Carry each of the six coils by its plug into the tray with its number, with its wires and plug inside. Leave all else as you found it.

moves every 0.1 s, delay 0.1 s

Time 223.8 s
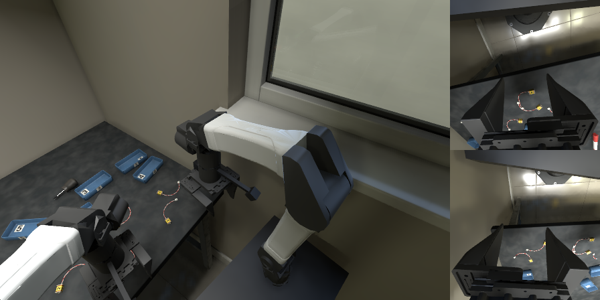C544 R496638335500600500430500429075 L445653288500600500429500429075

hold
R497502502500498500500 L496499496
R493504505500494500493 L491498490
R487507510500489500500 L483497482
R481510515500485500492 L475497475501500501500
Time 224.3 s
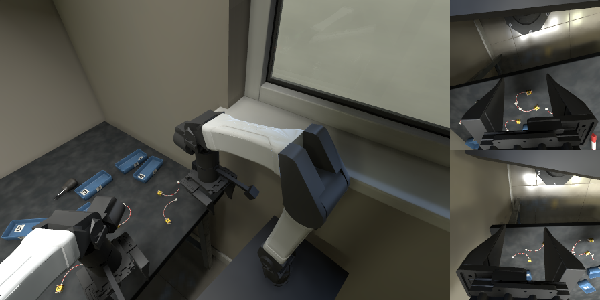C544 R494640337500600499435500424068 L441653285500600500429500429075

R475514519500481501500 L467497467501500501500
R471517523500477501493 L461496460
R468519525501474500500 L456495455500500501500
R467520525501473500492 L454494452
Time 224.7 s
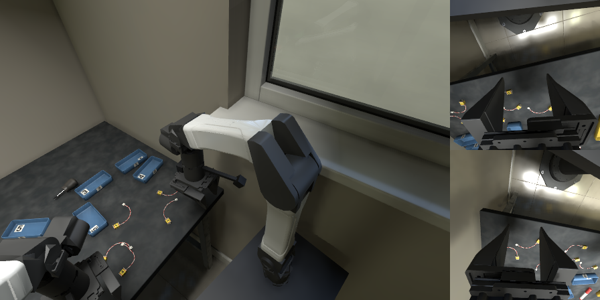C544 R483646345500600500460500408053 L427652270498600501430499429075

R467521524500472500500 L453494451499501501500
R468521524500473500493 L454496453
R467522525500473500500 L454497454
R466523524500473500493 L455496454499500500500
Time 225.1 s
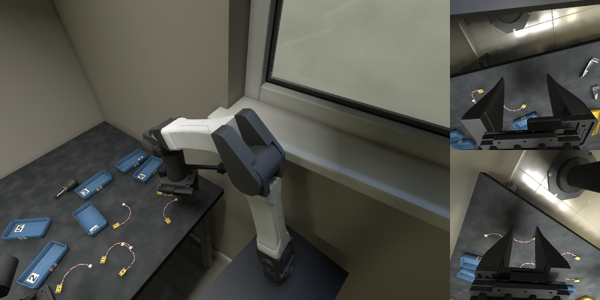C544 R470654355499600500496500400038 L408650252498600500429498429075

R466523524500473500500 L457494454498500501500
R466523523500474500496 L459495454
R469522520500477500500 L463497456
R474521516500481500500 L467499460
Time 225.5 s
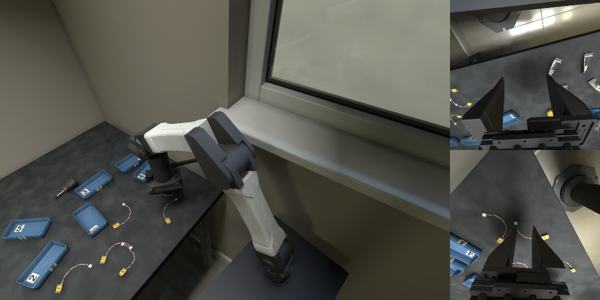C544 R458662364499600500530500405027 L392648235496600499429497429075

R482519511500486500500 L474499469
R488516507500490500500 L480499477499500500500
R493511504500494500500 L487499486
L493499494
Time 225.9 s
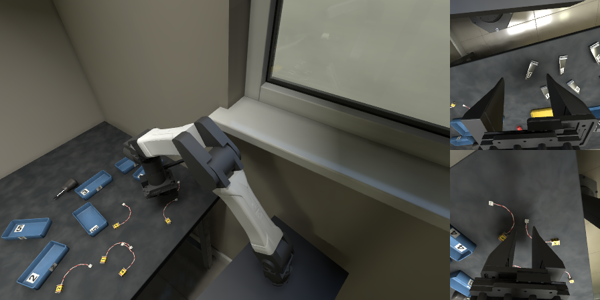C544 R453668367499600500543500410027 L383648225496600498429496429075

hold
hold
R498503499
R499510496499500499500
R501519493499500498500
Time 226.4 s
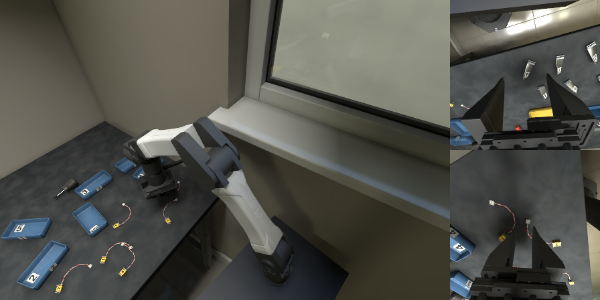C544 R452669367499600500544501410027 L383648225496600498429496429075

R503522492
R502520494
R501515498
R500511500
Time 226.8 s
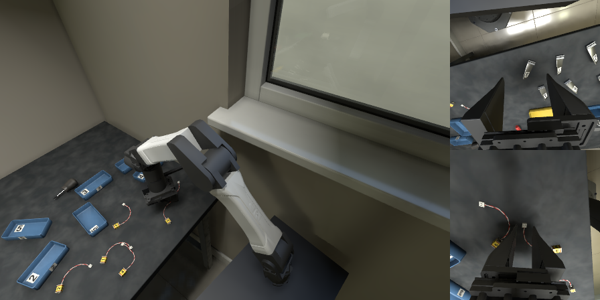C544 R453676365501600499544499410027 L383648225496600498429496429075

R500508499
R501506499
hold
R501505498500500499479
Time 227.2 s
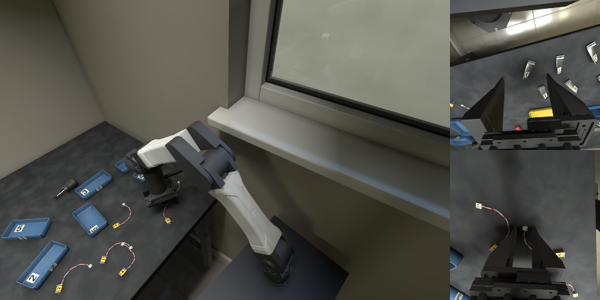C544 R453677365500600500543500410027 L383648225496600498429496429075

hold
R502505499499500499500
hold
hold
R502505498499499499497
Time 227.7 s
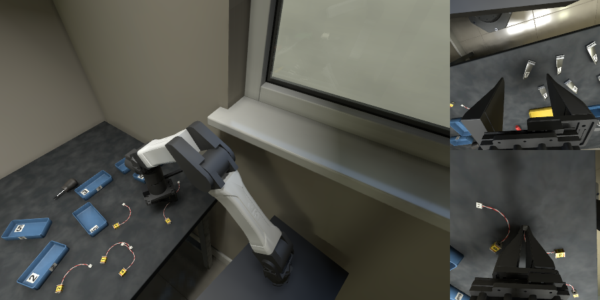C544 R453678365500600500543500410007 L383648225496600498429496429075

R502505499499500499504
hold
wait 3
R500497497500501500500
R499488494501503501500
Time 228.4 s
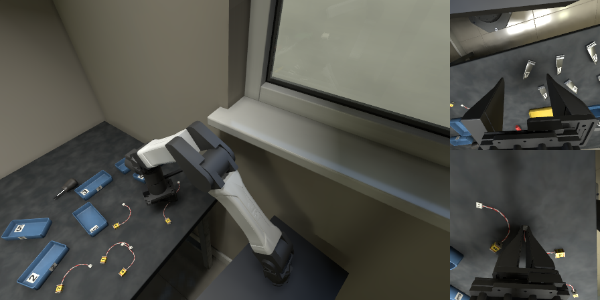C544 R452677365500600500543500410007 L383648225496600498429496429075

R499481489502507503500
R498476483503511506500
R497471475504515508500
R496467469505518510500
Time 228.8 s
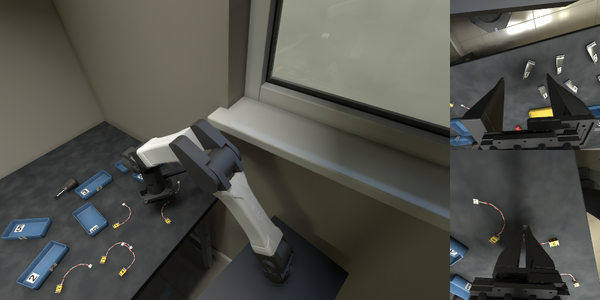C544 R452669359494600504530505405007 L383648225496600498429496429075

R496465467504522512500
R499465469504524513500
R501464476503525514500
R501462482502525514500
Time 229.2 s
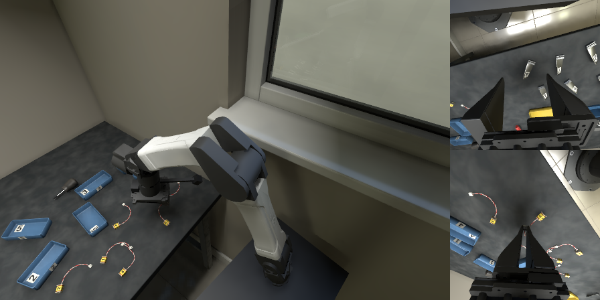C544 R451655347480597513498513401007 L383648225496600498429496429075

R492461492501525516500
R481465501501524517500
R469474507499523517500
R460482511498523517500
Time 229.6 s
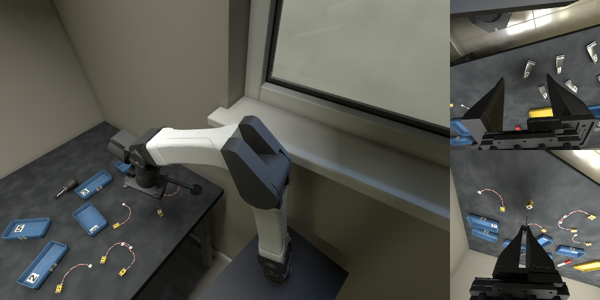C544 R445643347465591522463509407007 L383648225496600498429496429075

R449489514498522518500
R443495518497522518500
R438500518496522519500
R437503517495521519500
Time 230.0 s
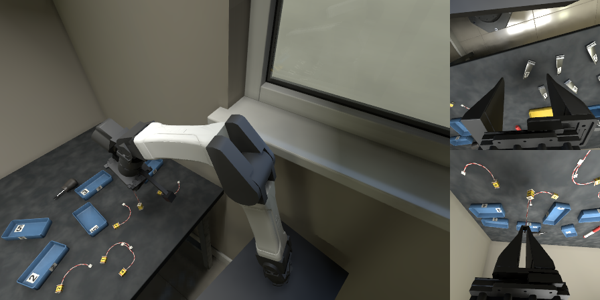C544 R424640353452582531437492423007 L383648225496600498429496429075

R437503516494520520500
R435503517494519521500
R433502518493519521500
R431502518492518521500
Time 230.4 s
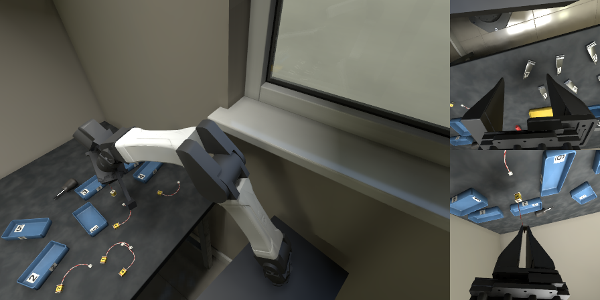C544 R399641359440570539424467443007 L383648225496600498429496429075

R434502517491517522500
R439502515491516522500
R446502514491513520500
R453502512493510517500
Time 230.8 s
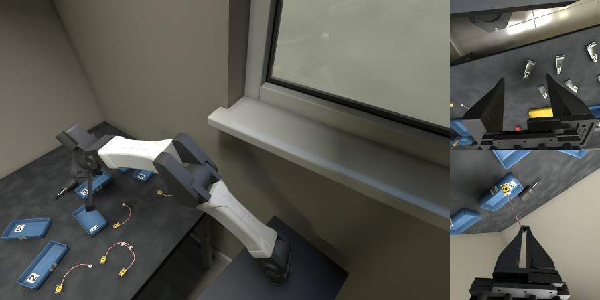C544 R375641366431556545428440465007 L383648225496600498429496429075

R465502509494508512500
R475502506495506509500
R486502503
hold
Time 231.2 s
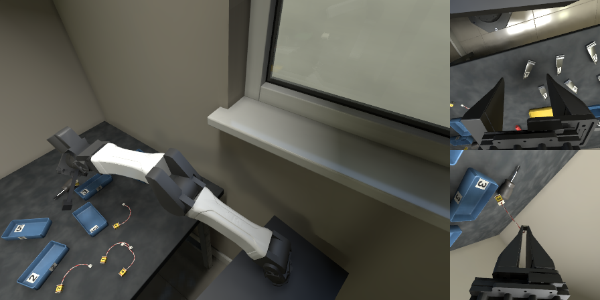C544 R364641369427549548435428475007 L383648225496600498429496429075

hold
hold
hold
R499503499
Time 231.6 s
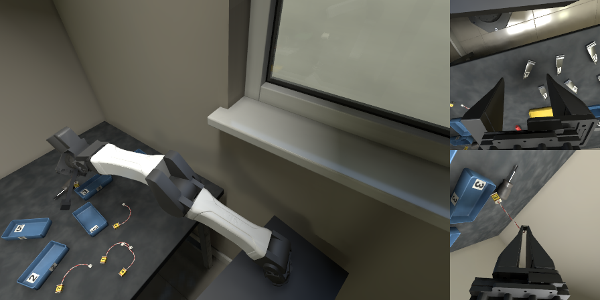C544 R364641369427549548435428475007 L383648225496600498429496429075

hold
hold
hold
hold
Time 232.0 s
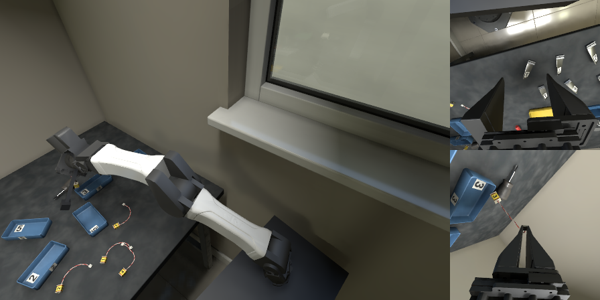C544 R364641369427549548435428475007 L383648225496600498429496429075

hold
R500505499
R501511500
R503526501499501498500
R505537502497503498500
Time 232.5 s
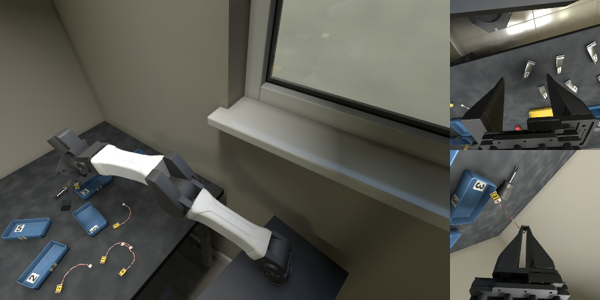C544 R365644369428550548434429475007 L383648225496600498429496429075

R505534508496504499500
R505528516495505501500
R507525523494507501500
R509527525493508500500
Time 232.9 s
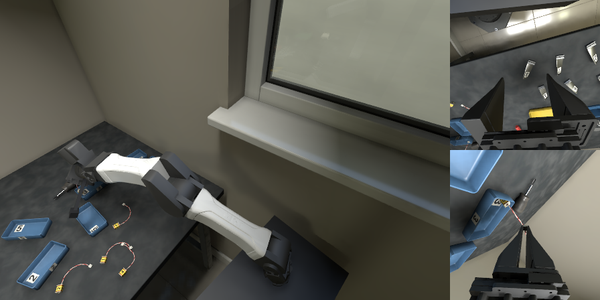C544 R367657373431554548432428483007 L383648225496600498429496429075

R508526522491511501500
R507522519489514502500
R508512515488516503500
R509505513488517504500
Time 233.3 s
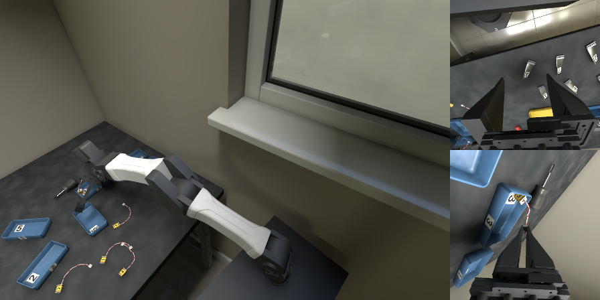C544 R369664381438558552433426503007 L383648225496600498429496429075

R511509512489515502500
R513515511491512499500
R511514509494508498500
R508511506496505498500
